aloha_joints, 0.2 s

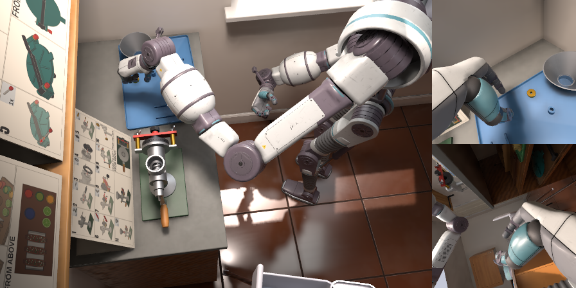R joints 11 6 -34 59 116 -94 21, 287 129 762, -60 42 68, 13 89 -43, 20, tips 21 30 153, 22 87 155, 8 54 93. L joints 39 45 -27 98 30 -81 59, 735 394 984, 4 -16 -99, -84 -53 5, 24, tips 21 -27 153, 22 -89 155, 8 -54 93. Torso joints 567. Base. Camera 56 1025 2225, 21 -39 -90, -87 -49 0
[0.683, 0.793, -0.463, 1.709, 0.521, -1.414, 1.032, 0.20, 0.021, -0.027, 0.153, 0.022, -0.089, 0.155, 0.008, -0.054, 0.093, 0.198, 0.112, -0.599, 1.036, 2.017, -1.644, 0.373, 0.17, 0.021, 0.030, 0.153, 0.022, 0.087, 0.155, 0.008, 0.054, 0.093, 0.567, 0.000, 0.000, 0.000]

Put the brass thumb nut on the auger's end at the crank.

[0.760, 0.710, -0.557, 1.603, 0.419, -1.416, 0.982, 0.20, 0.021, -0.027, 0.153, 0.022, -0.089, 0.155, 0.008, -0.054, 0.092, 0.197, 0.112, -0.599, 1.037, 2.016, -1.643, 0.373, 0.17, 0.021, 0.030, 0.153, 0.022, 0.087, 0.154, 0.008, 0.054, 0.093, 0.567, 0.000, 0.000, 0.000]
